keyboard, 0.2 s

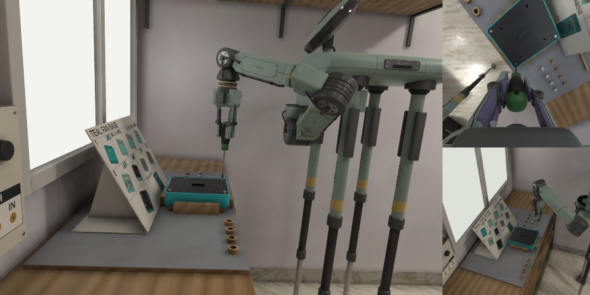R 19 139 1022, -1 100 0, -84 0 54, 31. Base. Camera 1144, 1 19 98, 100 -6 0

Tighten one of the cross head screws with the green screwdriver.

> s1 q26 x8
